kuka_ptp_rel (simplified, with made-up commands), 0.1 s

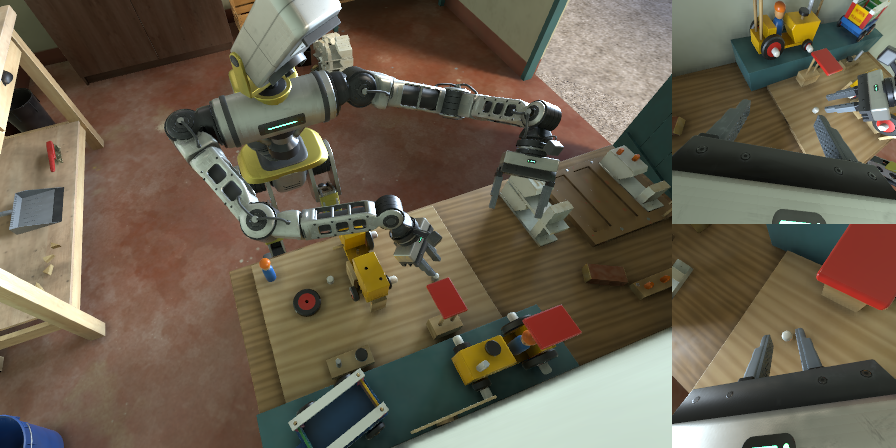R joints 73 -17 -77 61 -132 64 33, 504 245 87, 42 45 -79, 70 -71 -3, 33. L joints 24 67 8 89 -82 79 -37, 493 436 218, 62 -48 -62, -61 -79 0, 90. Torso joints 369. Base. Camera 809 -86 918, -52 15 -84, 34 94 -5

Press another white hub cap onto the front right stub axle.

R: PTP_REL {A1 -0.05, A2 -0.15, A3 -0.31, A4 -0.33, A5 -0.14, A6 -0.22, A7 -0.40}
L: PTP_REL {A1 0.05, A2 0.00, A3 -0.06, A4 0.00, A5 -0.02, A6 0.00, A7 0.02}
